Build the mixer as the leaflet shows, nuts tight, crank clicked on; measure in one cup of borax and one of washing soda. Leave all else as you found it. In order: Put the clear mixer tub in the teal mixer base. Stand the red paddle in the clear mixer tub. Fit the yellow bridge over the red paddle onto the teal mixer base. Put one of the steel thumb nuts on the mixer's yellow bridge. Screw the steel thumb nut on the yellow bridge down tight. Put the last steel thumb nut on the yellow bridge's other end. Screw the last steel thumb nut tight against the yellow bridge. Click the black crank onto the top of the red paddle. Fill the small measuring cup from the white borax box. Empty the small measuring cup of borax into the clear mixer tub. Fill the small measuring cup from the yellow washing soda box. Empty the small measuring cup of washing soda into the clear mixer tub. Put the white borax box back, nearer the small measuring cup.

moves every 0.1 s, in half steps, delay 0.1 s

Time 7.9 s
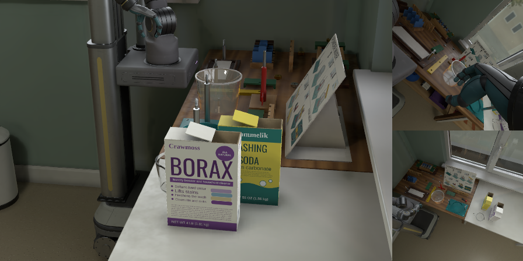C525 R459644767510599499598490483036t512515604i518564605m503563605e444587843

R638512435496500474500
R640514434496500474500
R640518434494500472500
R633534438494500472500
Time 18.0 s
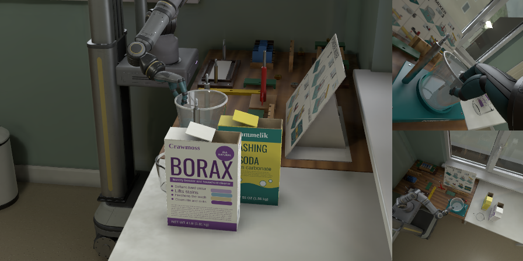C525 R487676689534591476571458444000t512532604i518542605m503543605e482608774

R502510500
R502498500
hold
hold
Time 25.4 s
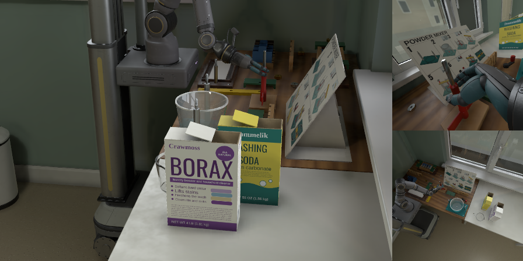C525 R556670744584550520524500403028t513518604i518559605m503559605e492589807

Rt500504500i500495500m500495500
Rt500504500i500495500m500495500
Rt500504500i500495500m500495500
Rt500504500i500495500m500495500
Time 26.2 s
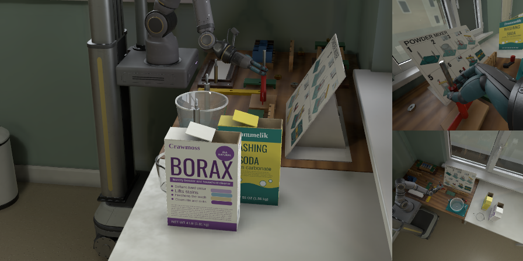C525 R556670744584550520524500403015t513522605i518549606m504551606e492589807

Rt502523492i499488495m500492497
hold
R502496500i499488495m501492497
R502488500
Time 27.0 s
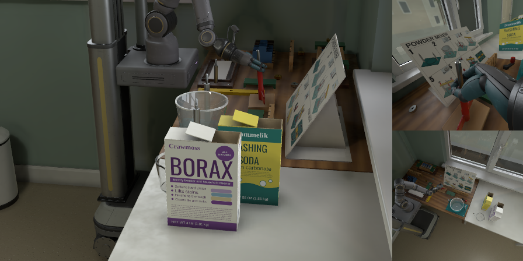C525 R556667744584550520524500403000t513536601i517543603m504543602e489588809

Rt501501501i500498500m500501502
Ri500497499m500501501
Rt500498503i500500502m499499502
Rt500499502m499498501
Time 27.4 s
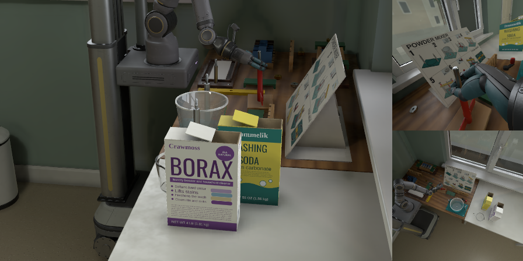C525 R556666744584550520524500403000t513534603i518543604m504544604e489588809

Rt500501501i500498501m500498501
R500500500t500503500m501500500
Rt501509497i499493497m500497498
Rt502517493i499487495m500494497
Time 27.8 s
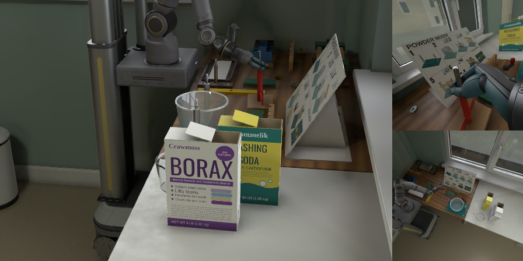C525 R556666744584550520524500403000t513534604i518543606m504543605e489588809

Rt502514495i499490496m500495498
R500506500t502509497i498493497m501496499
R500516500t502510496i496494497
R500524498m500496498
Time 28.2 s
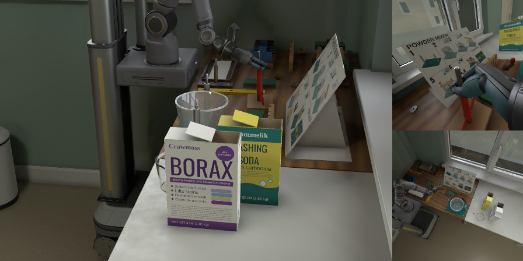C525 R556667744584550520524500403000t511536604i518540605m504541605e489588809

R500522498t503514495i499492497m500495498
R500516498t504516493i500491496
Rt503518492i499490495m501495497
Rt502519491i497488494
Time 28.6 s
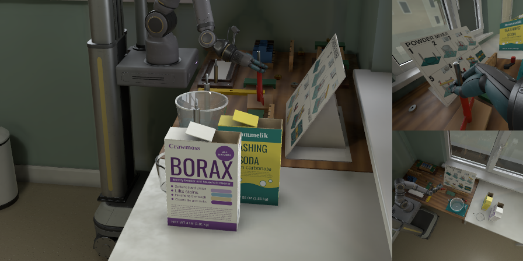C525 R556668745584550520524500403000t514539603i522539605m504539604e491589808

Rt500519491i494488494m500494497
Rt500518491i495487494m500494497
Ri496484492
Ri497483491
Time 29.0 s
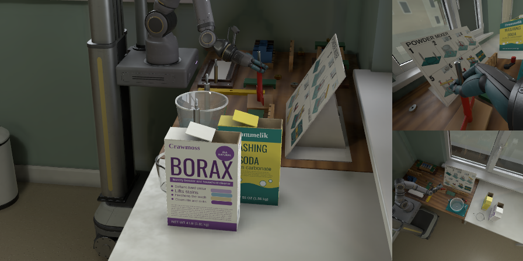C525 R557668745584550520524500403000t513540603i518542605m504538604e491589808

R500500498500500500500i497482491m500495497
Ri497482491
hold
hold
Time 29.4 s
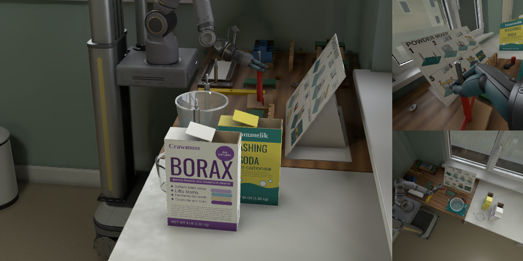C525 R557668745584550520524500403000t513540603i519541605m505538604e491589808

R500502498t502518491m500494497
R500500498
hold
Rt500518490i497484492
Rt499517490i498484492m499495497
Ri498485492
Rt500516490
Ri501488494m500496498
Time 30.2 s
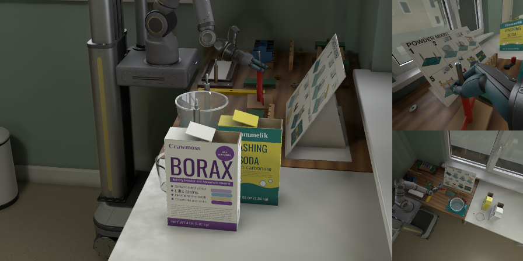C525 R557668745584550520524499403000t510540602i516538604m502538604e491589808

Rt501515490
Rt501513491i502490495
Rt499504495i505498500m499499500
Rt497496498i504506503m498502502
Rt496495498i504508503m498504502
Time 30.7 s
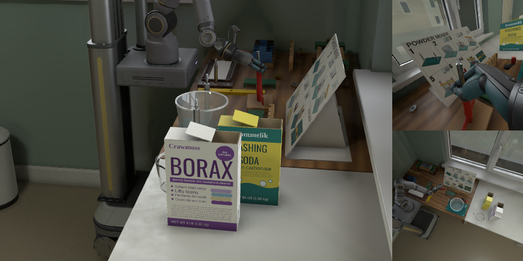C525 R557668745584550520524500403000t511538600i519540605m502538604e491589808

Rt495494499i502507502m497505502
Rt495495500i500504501m498504501
Rt499496500i499502499m498504499
Rt502489503i499508500m498513500
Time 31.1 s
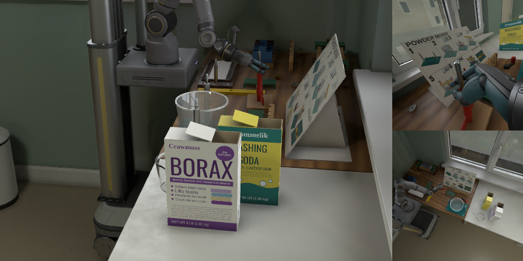C525 R557668745584550520524500403001t506531599i519546606m501544606e491589808

Rt504483504i500515500m500517500
Rt504480503i500520500m500519500
Rt503487502m503513500
Rt502495501i499508500
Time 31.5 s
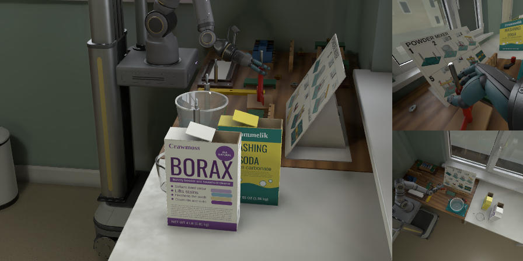C525 R557668745584550520524500403036t510514603i519562606m500562606e491589808

hold
hold
Rt501501500i500499499
R477490495
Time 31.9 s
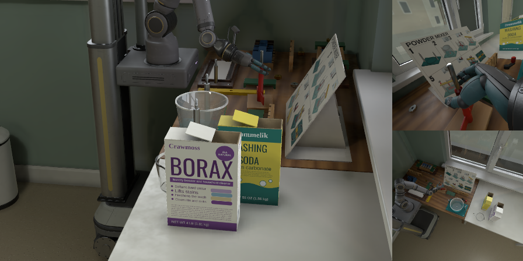C525 R557668745584550520524500403042t512512604i518566606m503566606e491589808

R446478486t501501500i499499499m501500499
R432472482t501501501
R442478485
R467486492
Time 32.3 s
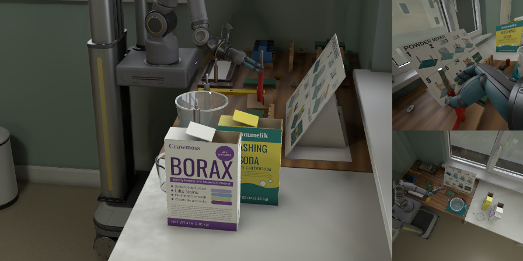C525 R548665743584550520524499403041t513512605i517565605m503566605e485587808

hold
hold
hold
hold
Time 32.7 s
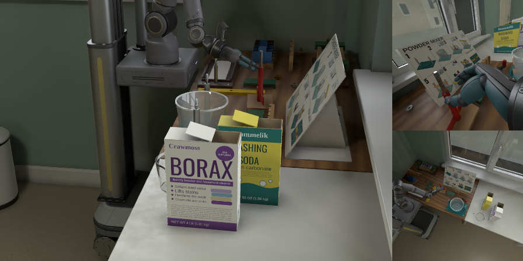C525 R546664742584550520524500403041t513513605i517565605m503566605e484586808

hold
hold
hold
hold
R521514507
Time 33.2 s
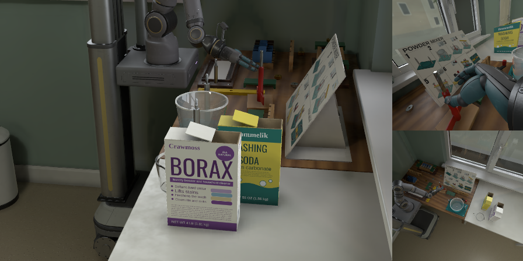C525 R547664742584550520524500403041t513513605i517565605m503566605e484586808

R540528513
R549536517
R544532514
R528520511
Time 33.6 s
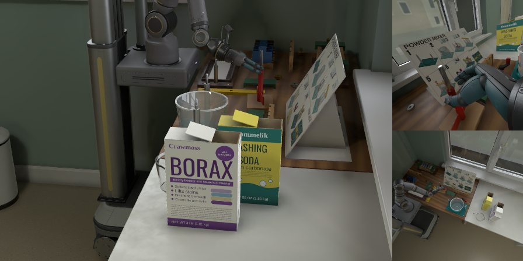C525 R552668744584550521524500403041t513513605i517565605m503566605e489588808

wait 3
R500500498
hold
Rt500503499i500498500m500498500
Rt500505499i500495500m500496500
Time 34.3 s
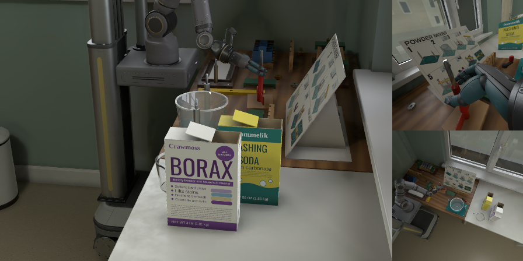C525 R554670745584550520524500403040t513513605i517565605m503566605e491589808

R500500500t500505500m500496500
Rt500504500i500496500m500496500
Rt500503500i500496500m500496500
Rt500504500i500496500m500496500
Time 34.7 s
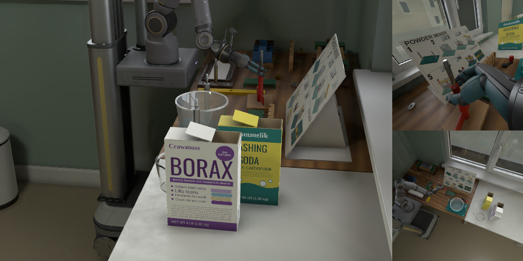C525 R554670745584550520524500403029t513519604i517559605m504561605e491589808

Ri501496500m500496500
Rt500503500i501496500m500496500
Rt500504500i500496500m500496500
Ri500496500m500496500
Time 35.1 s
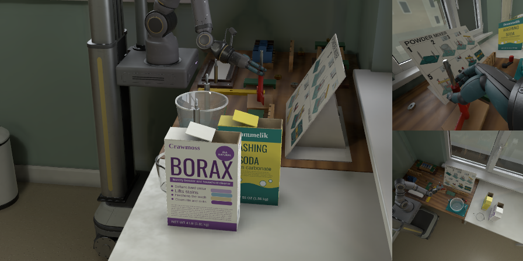C525 R554670745584550520524500403021t513522604i518555605m504556605e491589808

Rt500504500i500496500m500496500
Rt500504500i500496500m500496500
Rt499504500i500496500m500496500
Rt499499500i500496500m500501500
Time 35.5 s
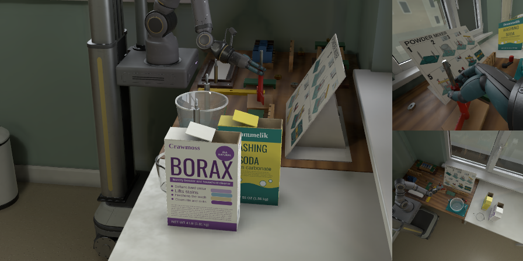C525 R554670745584550520524500403013t513526605i518550605m504552605e491589808

Rm500501500
Rt501510497i499496498m500496498
Rt502519494i499491496m500493498
Rt503524490i499488494m500491497
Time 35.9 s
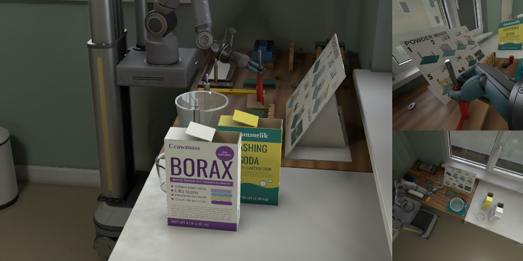C525 R554670745584550520524500403003t514532603i517544603m503550605e491589808

R500498500t501514494i500492496
R500488498t500504499i500497499m500499500
R500478498t501501501i500498500
R500476498t501502500
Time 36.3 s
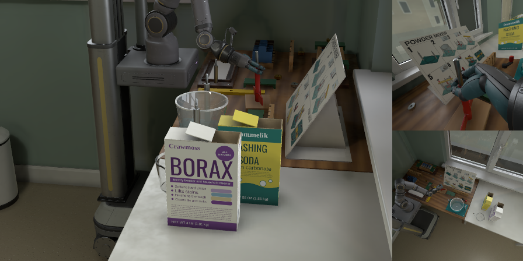C525 R554668745584550520524500403000t513536602i518544604m503546604e490588808

R500482500i500496499m500499500
Rt501505498i500495498
Rt500496502i500502501m500501501
Rt500498502i500499501m500498501
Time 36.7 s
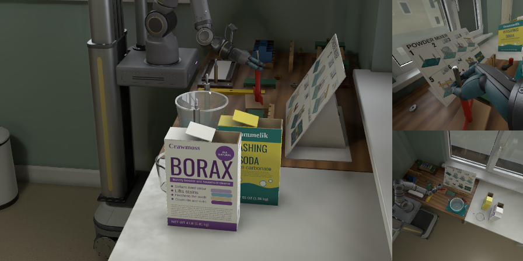C525 R554666745584550520524499403000t513536602i518544604m503546604e488587809

hold
Rt500502501i500496501m500496501
Ri500498500m500501500
Rt501509497i499493498m500497499
